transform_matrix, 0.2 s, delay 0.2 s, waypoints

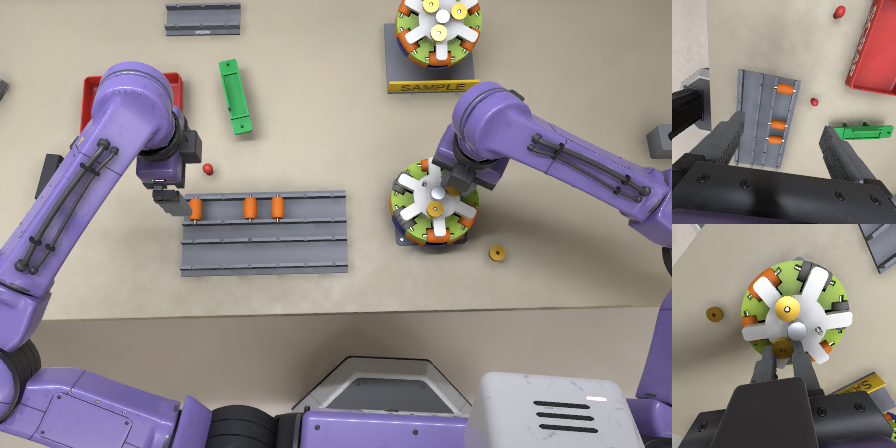R 476 -43 98, -1 0 -100, 41 91 -1, 24. L 438 365 175, 0 0 -100, 100 7 0, 94. Base. Camera 142 132 963, 29 1 -96, 5 -100 0
right matrix: -0.912 0.410 -0.006 0.476 0.410 0.912 -0.003 -0.043 0.005 -0.005 -1.000 0.098; gripper: 0.024
left matrix: -0.073 0.997 0.002 0.438 0.997 0.073 -0.001 0.365 -0.001 0.001 -1.000 0.175; gripper: 0.094
base: 0.000 0.000 0.000

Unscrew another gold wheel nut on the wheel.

right matrix: -0.438 0.899 0.000 0.471 0.899 0.438 -0.002 -0.048 -0.001 -0.001 -1.000 0.098; gripper: 0.029
left matrix: -0.073 0.997 0.002 0.438 0.997 0.073 0.000 0.364 -0.001 0.002 -1.000 0.175
